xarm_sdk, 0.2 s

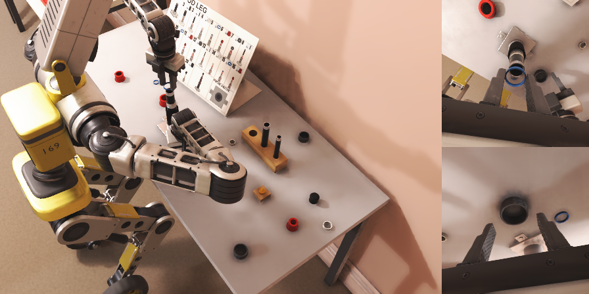R 297 -136 49, 11 26 -96, -92 38 0, 65. L 330 0 216, -1 1 -100, 38 -93 -1, 31. Base. Camera -117 -929 1186, 35 51 -78, 82 -57 0
right.set_servo_cartesian([297.5, -135.5, 49.2, 179.9, 16.1, -112.6])
right.set_gripper_position(499)
left.set_servo_cartesian([330.1, -0.4, 216.4, -179.4, 0.1, 22.1])
left.set_gripper_position(236)
base.move(0.0, 0.0, 0.0)

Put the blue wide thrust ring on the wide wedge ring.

right.set_servo_cartesian([297.5, -135.5, 49.4, 179.9, 16.2, -112.6])
left.set_servo_cartesian([332.2, -1.1, 206.0, -179.7, -0.1, 22.2])
left.set_gripper_position(0)
